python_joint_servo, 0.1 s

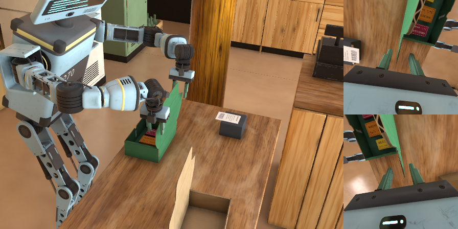R joints 112 32 -97 76 102 -80 -48, 580 -177 204, 0 17 -98, 100 0 0, 44. L joints 100 28 -76 76 88 -91 -43, 577 148 205, -1 -17 -98, -100 0 1, 44. Torso joints 470. Base. Camera 1059 -1475 1148, -26 81 -53, 95 32 4
right.servo_j([1.955, 0.559, -1.686, 1.327, 1.776, -1.389, -0.829])
right.gripper.move(0.044)
left.servo_j([1.746, 0.492, -1.330, 1.323, 1.532, -1.586, -0.753])
left.gripper.move(0.044)
torso.move(0.470)
base.move(0.000, 0.000, 0.000)

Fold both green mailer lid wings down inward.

right.servo_j([1.944, 0.559, -1.688, 1.330, 1.768, -1.378, -0.825])
left.servo_j([1.734, 0.489, -1.333, 1.324, 1.523, -1.575, -0.751])
